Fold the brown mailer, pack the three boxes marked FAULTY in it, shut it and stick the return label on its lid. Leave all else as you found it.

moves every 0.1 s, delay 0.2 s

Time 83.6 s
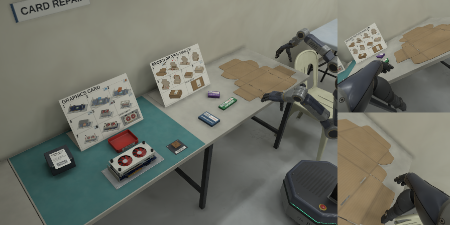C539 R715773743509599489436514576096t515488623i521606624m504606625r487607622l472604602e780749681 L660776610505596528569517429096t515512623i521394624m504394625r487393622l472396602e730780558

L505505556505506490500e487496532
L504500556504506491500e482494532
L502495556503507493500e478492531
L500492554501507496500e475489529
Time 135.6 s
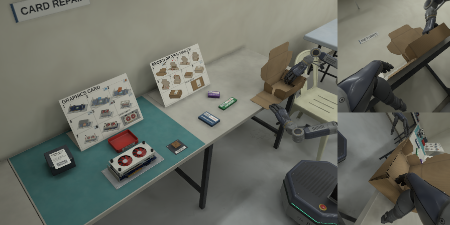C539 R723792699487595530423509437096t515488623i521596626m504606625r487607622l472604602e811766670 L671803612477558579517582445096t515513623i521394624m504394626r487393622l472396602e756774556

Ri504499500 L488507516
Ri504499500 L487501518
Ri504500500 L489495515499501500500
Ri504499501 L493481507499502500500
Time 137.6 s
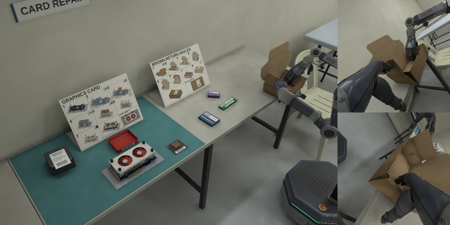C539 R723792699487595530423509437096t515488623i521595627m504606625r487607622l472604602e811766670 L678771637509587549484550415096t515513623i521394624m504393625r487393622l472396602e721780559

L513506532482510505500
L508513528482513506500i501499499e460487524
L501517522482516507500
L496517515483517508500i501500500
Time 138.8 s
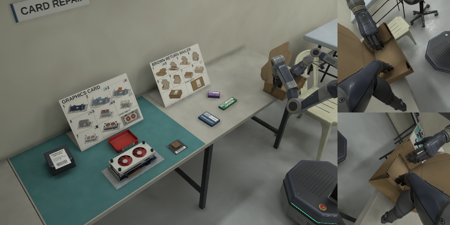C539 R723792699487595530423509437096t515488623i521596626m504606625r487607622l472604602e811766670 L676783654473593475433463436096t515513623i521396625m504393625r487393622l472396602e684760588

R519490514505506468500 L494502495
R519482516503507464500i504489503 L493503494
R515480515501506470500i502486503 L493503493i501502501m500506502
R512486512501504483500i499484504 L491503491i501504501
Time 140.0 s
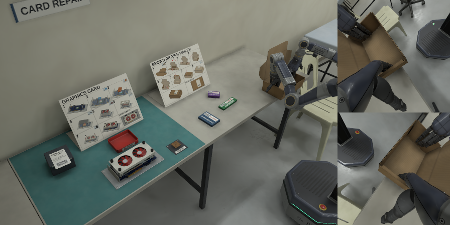C539 R731785709537588530433548444096t515488622i524610623m504611624r487609621l472605602e796748687 L670784654465589471432454443096t515513623i522391623m504391624r488392621l472396602e682758589

R492500494i496484504 L505505505
R488496491r500501500 L509500508
R489494490m500498500e490493503 L510497508r500497499
R495495493m500505499r499502500 L508496504i500496499m500501501r500495499
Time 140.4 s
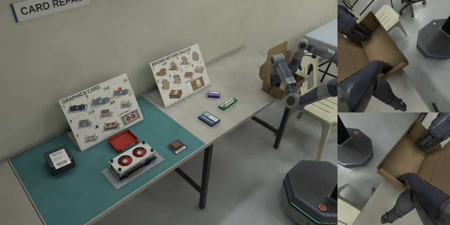C539 R729786707538588530433548444096t515488623i521600626m504602626r488604622l472605602e794748686 L672786656464588469433453443096t515513623i521399626m504399626r487398623l472396602e683758590

R499497496i501505499m500506499 Li500493498m501498500
Ri501510497m500505499r500501500 Lm501495499
Ri501511497 Li500497499m501494499
Ri501508498 Lm500494499
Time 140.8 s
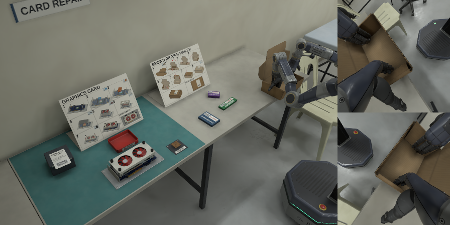C539 R725785705539587531433550445096t515488623i519594627m504604626r487606622l472605602e792747687 L675785658463587467435450443096t515513623i521398625m503403627r487394622l472396602e683757593

Lm500495499
L500500498m500496499
hold
hold
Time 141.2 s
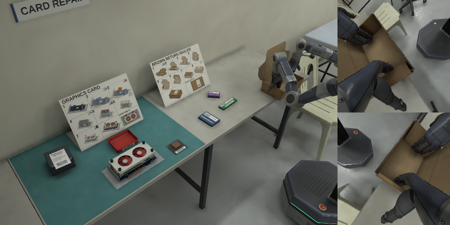C539 R725785705539587531433550445096t515488623i521606624m504606625r488607622l472605602e792747687 L675785658463587467435450443096t515513623i521395624m504395626r487394622l472396602e683757593

hold
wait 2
Li501500500
Rm499499501
hold
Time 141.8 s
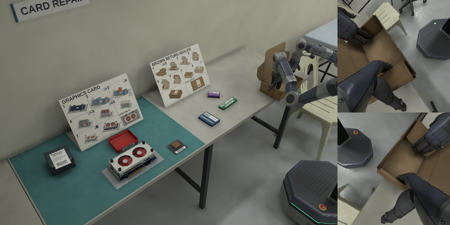C539 R725785705539587531433550445096t515488623i521606624m504607625r488607622l472605602e792747687 L675785658463587467435450443096t515513623i521394624m504393625r487394622l472396602e683757593

Ri500499500
Li500501500
Rm500499500
hold
Li500502501
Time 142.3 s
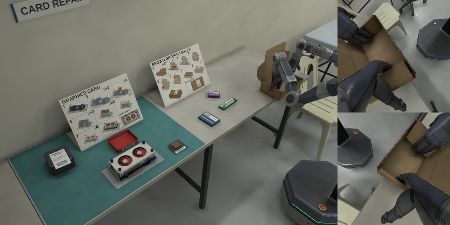C539 R725785705539587531433550445096t515488623i521606624m504607626r488607622l472605602e792747687 L675785658463587467435450443096t515513623i522394624m504393625r487394622l472396602e683757593

hold
Ri501498501 Li499502500
Ri500496501
Ri500495501 Li499503500
Ri500495502 Li500503501
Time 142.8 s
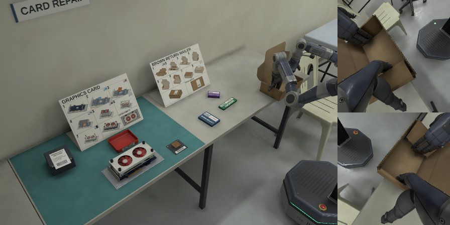C539 R725785705539587531433550445096t515488623i521605624m504607625r488607622l472605602e792747687 L675785658463587467435450443096t515513623i521395624m504393625r487394622l472396602e683757593

Ri500494502 Li500505502
Ri500493502 Li500507502
Li500508502
Li500508502
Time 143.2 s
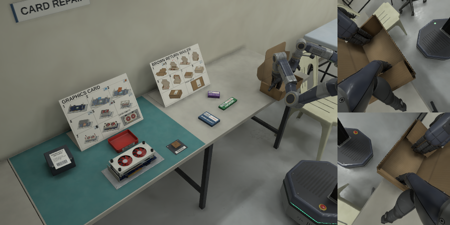C539 R725785705539587531433550445096t515488623i521603625m504606626r488607622l472605602e792747687 L675785658463587467435450443096t515513623i521396624m504393625r487394622l472396602e683757593

Ri499495501 Li500508502
Li500508502
Li500509502
Ri500494501
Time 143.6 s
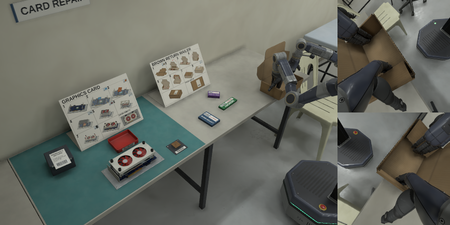C539 R725785704539587531433550445096t515488623i521601625m504606626r488607622l472605602e792747687 L675785658463587467435450443096t515513623i521400625m504394625r487394622l472396602e683757593

hold
Lm499498500
Ri500492502
Ri499491502
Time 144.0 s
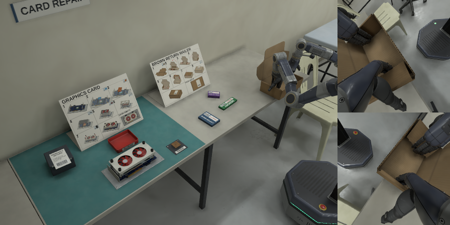C539 R725785704538587531433549445096t515488623i521601625m504606626r488607622l472605602e792747687 L675785658463587467435451443096t515513623i521402626m504395625r487394622l472396602e683757593

hold
hold
Lm499497499
Ri500492502
hold
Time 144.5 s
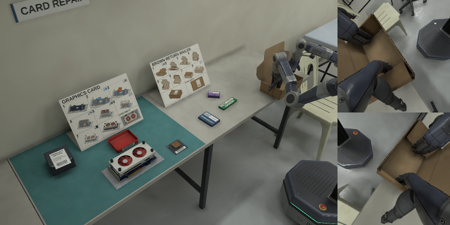C539 R725785704538587531433549445096t515488623i520600626m504606626r488607622l472605602e792747687 L675785658463587467435451443096t515513623i521402626m504395625r487394622l472396602e683757593

hold
Lm500497500
hold
L499499498
R503500502 L494498494
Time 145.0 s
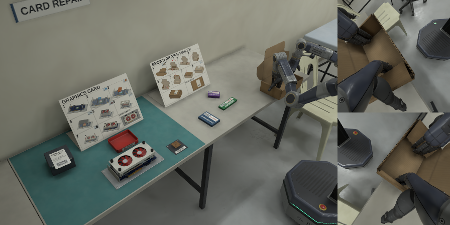C539 R725785704538587531433549445096t515488623i521599626m504606626r488607622l472605602e792747687 L675785658463587467435451443096t515513623i521401626m504394625r487394622l472396602e683757593

R504499503501501499500i500493501 L488496489500501501500m499496500
R505499504 L485496486
R506499504501501499500 L484496485499501500500m500500501
R506499503i500490502 L486498487m500502501
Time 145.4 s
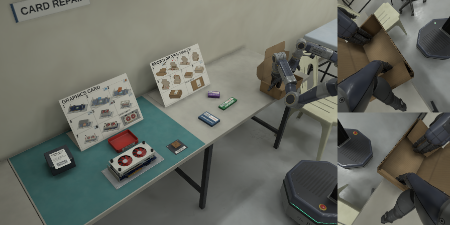C539 R725784704538587531432549445096t515488623i521604624m504607625r488607622l472605602e792747687 L672784656462587469434451443096t515513623i521398625m504390624r487394622l472396602e682757591

R505499503i500491502 L487501488m501503500
R507499505i499489503 L489503489
R508500506i499488503 L491503491i500514503
R507501505 L494502493m500502500
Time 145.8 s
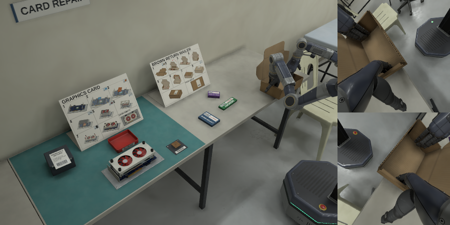C539 R726784705538587530432549445096t515488623i522604624m504607625r488607622l472605602e793747687 L667784651463587469433451444096t515513623i521396624m504392625r487393622l472396602e681758588

Rr500499500 Li500516504r501501500
R506500504 Lm500504501
Rm501495501r500498500 Li501516504m500505501r501502500
Rm501494501 Lm500506501r501503500
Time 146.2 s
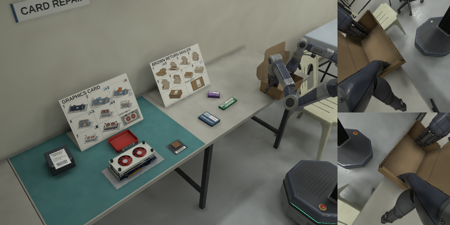C539 R727784706538588530432548445096t515488622i521608623m504610625r488608621l472605602e794747687 L666784650463588470433452444096t515513623i521393623m504390624r487391621l472396602e681758587

Rm501493501r500498501
Rr500497501 Lm500507501r500503501
R505500504502501498500m500492501 Li500516504m500508502r500504501
L495500495498499502500
Rm500492501 Lm499509502r500504501
Rm500491502 Lr500504502
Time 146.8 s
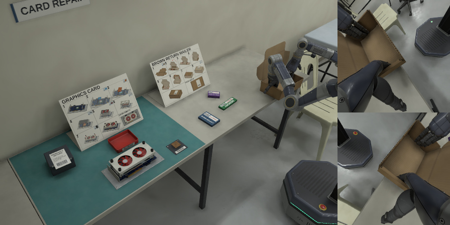C539 R727784706538588530432548445096t515488622i522608623m504609624r488607621l472605602e794747687 L666784650463588469433452444096t515513623i521393623m504391625r488392621l472396602e681758587

Ri498484504 L496501495m499510502
R506501505
R506504505m501490502 L496505495m500510502
R506507504r500497501 L495508495m500511502r500505501
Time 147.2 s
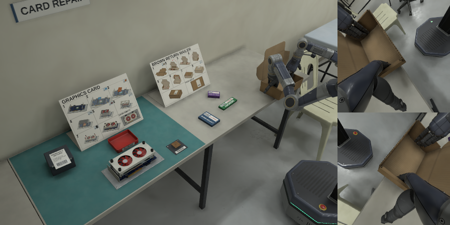C539 R727784706538588530432548445096t515488623i521607623m504609625r488607621l472605602e794747687 L666784650463588469433452444096t515513623i521393623m504391625r487392622l472396602e681758587

R506508504m501489502 L495510495
R506509504 L495511495i500515504
R506509505 Li500515504
L494508495i500514503r500502501
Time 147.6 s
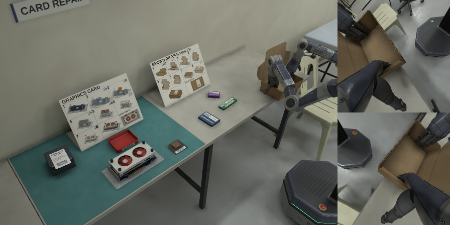C539 R727785705537588530431547445096t515488623i521606624m504607625r487606622l472605602e794748687 L666786651463588471433453443096t515513623i521395624m504394625r487395622l472396602e681759587

Ri500486503 Li500513503
Rr499500500 Lr500501501
hold
Lr501500500
Rr500501500 Lm500507502
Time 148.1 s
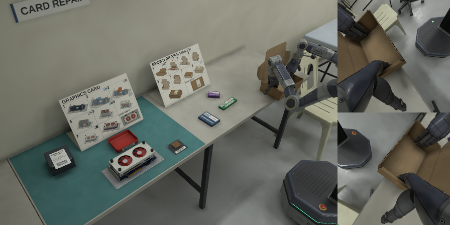C539 R727786705536588530431547445096t515488623i521605624m504606625r487606622l472605602e794748686 L667787651464589471432454443096t515513623i521396625m504395625r487395623l472396602e681759587

Rm500493501r501501500 Lm500506502r500500499
Lr500499499
Rm500493502 Li499512503
Lm500506502r500499500
hold
R506505504m500493502 L495506495i499513503m500505501
R501504501 L500504499
R496501497 L506502504
R491498493m500496501 L511498508
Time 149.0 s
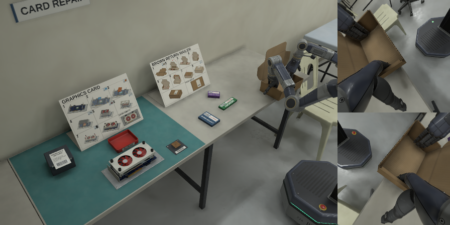C539 R726786705537588530431547445096t515488623i521604624m504605626r488607622l472605602e794748686 L667787651464588471432453443096t515513623i521396625m504395625r488393622l472396602e681759587

R489494490i500491502m500499500 L513494509m499500500
R493494491i500496501m500504499 L510494506i500504501m500496500
Ri500508499m500506499 Li501490498m500495499
R500499498i500513497 Li501487497m500496499
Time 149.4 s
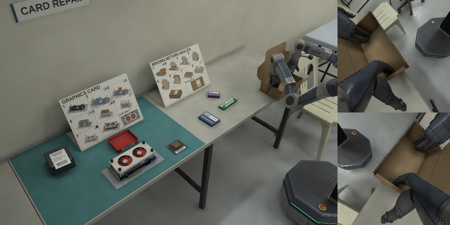C539 R722785702539587531432550446093t515488623i521591627m504601627r488607622l472605602e789747686 L671785655462587468434450444094t515513623i520408628m504398626r488393622l472396602e682758591

Ri500511497m500503499 Li500489497
hold
Li500498499
Ri500504499
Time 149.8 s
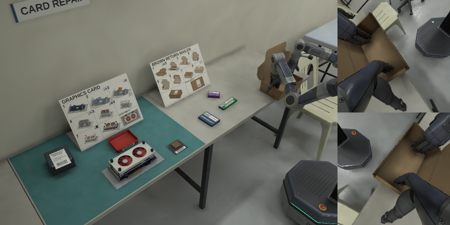C539 R722785702540586531432550446096t515488623i521601626m504606626r488607622l472605602e789747686 L671785655462587468434450444096t515513623i521395625m504394625r488393622l472396602e682758591

hold
hold
hold
hold
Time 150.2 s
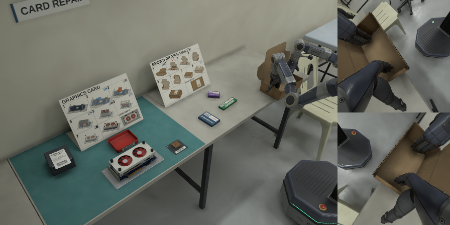C539 R722785702540586531432550446096t515488623i521606624m504606625r488607622l472605602e789747686 L671785655462587468434450444096t515513623i521394624m504394625r488393622l472396602e682758591

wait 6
R508482495494505508500 L496482497507496492500
R515464491488510516500 L492464496513491485500
R516460494489518513500 L493459493510484487500e490494495
R514464498492524506500 L496464490504477491500e485491492
R515477501494527502500 L494477486501474494500e483494483
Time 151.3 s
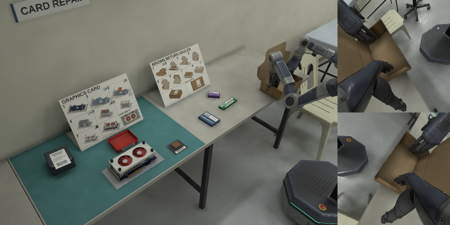C539 R725777700530593521423537448096t515488623i521606624m504606625r488607622l472605602e795749686 L670778654474593474433464435096t515513623i521394624m504394625r488393622l472396602e681757589

R517491503496526500500 L493492483500475496500e486499476
R512504501498516500500 L496504488500484498500e494503481
R505512499 L500512495
R501515499 L501515499
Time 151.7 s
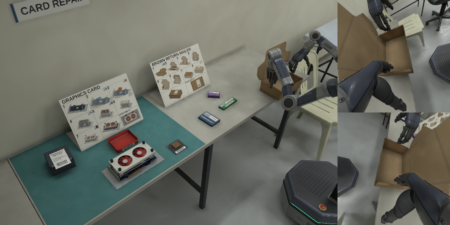C539 R732767699528596499406528481096t515488623i521606624m504606625r488607622l472605602e802753684 L668768648495596472461473412096t515513623i521394624m504394625r488393622l472396602e675756580

R500515500 L500516500
R501520500 L500520499m500497500
R501524501 L500524499m500496501
R502523501m499504503e503504498 L499524498m500496502
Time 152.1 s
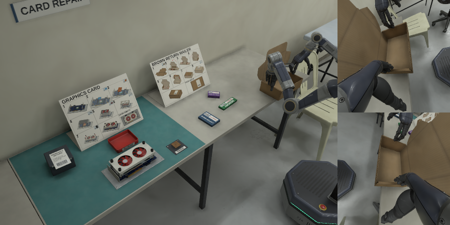C539 R732771699525597499405524483096t515488623i521606624m504604624r488607622l472605602e803755681 L668771648495597476463476410096t515513623i521394624m504397624r488393622l472396602e676758578

R502519502 L499519498r499500500
R501499502r500501499 L499499499m499495504r499500500
R501480502m499506504 L498480499e484481512
R500480501m499505502 L499480500m500493502e485481509
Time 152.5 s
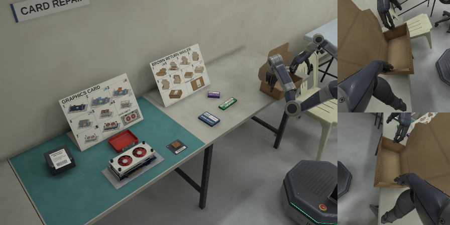C539 R732772699521598500404520483096t515488623i521606624m504603623r488606622l472605602e804756681 L668772648495598480463480409096t515513623i521394624m504398622r488393621l472396602e677760577

R502488498m500500499 L502488497m500499500
Rm501498499 L504495496m500501499
Rm501498499 Lm500503499
hold
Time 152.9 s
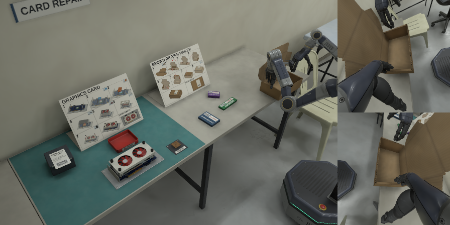C539 R732766700528596498405527482096t515488623i521606624m503608626r488607621l472605602e802752685 L668766648496596473462473411096t515513623i521394624m504392626r487393621l472396602e673755580

hold
L500500500
R500499500 L500500500
hold
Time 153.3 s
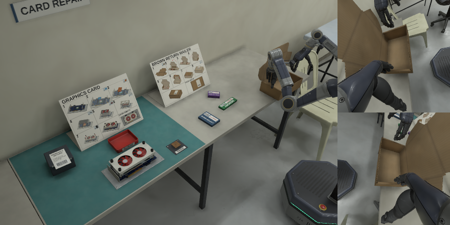C539 R732766699528596498406528482096t515488623i521606624m504607626r488607621l472605602e802751685 L668766648495596472462473412096t515513623i521394624m504394625r487393621l472396602e673754580

hold
hold
hold
R501500499
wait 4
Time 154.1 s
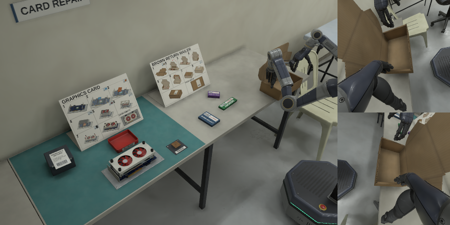C539 R732766700528596498406528482096t515488623i521606624m504607626r488607621l472605602e801751685 L668766648495596472462473412096t515513623i521394624m504394625r487393621l472396602e673754580

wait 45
R501504499 L501505499
R501509499 L501511500
R501511499 L501513500
R500511500 L501513500500500500500
R500511500 L501513500
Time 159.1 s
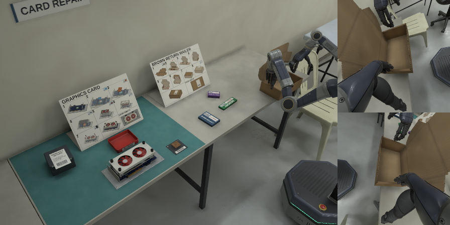C539 R732768700528596498406528482096t515488623i521606624m504607626r488607621l472605602e802752684 L668769648495596472462473412096t515513623i521394624m504394625r487393621l472396602e674755580

R501512500 L500518499m500498501
R501516500m499501500 L499522499m501496501
R501519501 L499526499m501496502
R502519502m500503502 L499525498m500495503
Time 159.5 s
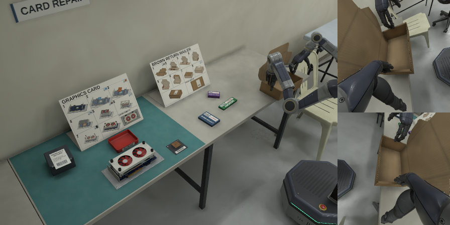C539 R732771699525597499405525482096t515488623i521606624m504605624r488607621l472605602e803755682 L668772649495597477462477410096t515513623i521394624m504398623r487393621l472396602e676758578

R502517502 Lm500494503
Lm500493504
R501516502498501492500m500504504 Lm500492504r500498500
Rm500505504 Lm499491504
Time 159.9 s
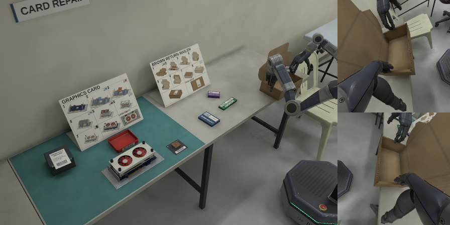C539 R732772699522598500404521482096t515488623i521606624m504604623r488607621l472605602e804756681 L668773650495598481462481409096t515513623i521394624m504400622r488394621l472396602e677759577

Rm499506504 Lm499489504
hold
Rm499507503
Lr500501500
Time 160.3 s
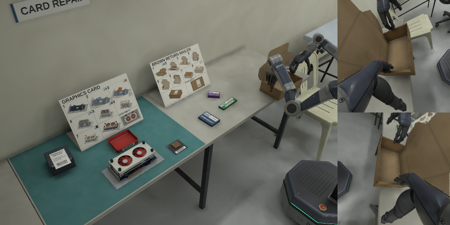C539 R732771699521598500404521483096t515488623i521606624m504604625r488607621l472605602e804756681 L669773650495598482462481409096t515513623i521394624m504400623r488392622l472396602e677759577

Rm499508502
Rm499508501
Rm499509500
hold
Rm499509500
Rm499509500 Lm500488503
Rm498510500
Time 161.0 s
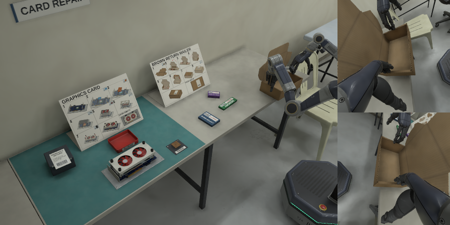C539 R732771699521598500404520483096t515488623i521606624m505605626r488607621l472605602e804756681 L669772650495598482462481409096t515513623i521394624m504400624r488393622l472396602e677759577

hold
Rm498510500 Lm500487502
L498524498
hold
Lm499487502
R499508502m498510499 L498511498
R499490502m498511499 L498489498m499487502e487483511
R498482502 L498480500m500487501e483478511
R500485500m500498500 L500484499m500498499
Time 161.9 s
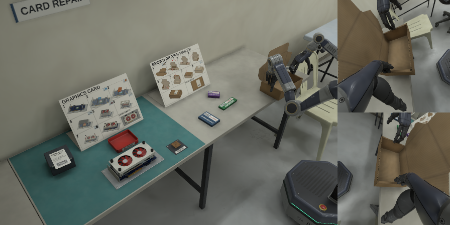C539 R733771699522597500404522483096t515488623i521606624m504607626r488607621l472605602e804756681 L668772649495598480462480410096t515513623i521394624m504397625r488393622l472396602e676759577

Rm501492501 Lm500505499
Rm501492501 Lm500506499
Rm501495500 Lm500504499
Lm500502500
